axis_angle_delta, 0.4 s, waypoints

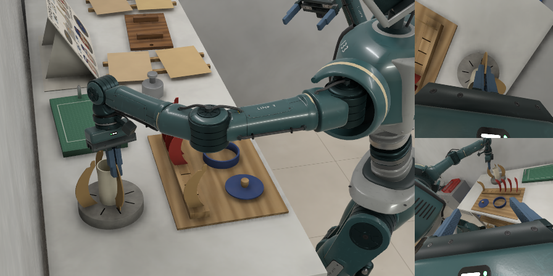R 330 -193 347, 14 93 -34, 96 -21 -19, 110. L 514 460 157, -21 13 -97, 49 87 1, 3. Base. Camera -306 1463 1161, 40 -71 -57, -86 -51 3

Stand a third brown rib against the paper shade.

right position: 0.0 0.0 0.0
left position: 0.2 -0.2 -0.6; rotation: -0.70 -0.09 -0.71 1.2; gripper: 0.0
base: 0.0 0.0 0.0
